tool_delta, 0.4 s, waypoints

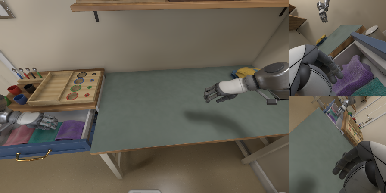R 341 445 403, -10 95 30, -99 -12 4, 39, tips 14 23 134, 25 79 135, 7 79 135, -11 79 131. L -543 630 357, 40 91 11, -91 41 -6, 35, tips 14 -25 134, 25 -76 135, 7 -76 135, -11 -77 131. Base. Head 0 46. Camera 1401, 0 72 69, 100 0 0

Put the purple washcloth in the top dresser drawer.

R500500500500500500500t500500500r500501500 L503502465489496499501t500500500i500500500m500500500r500500500 B500500500
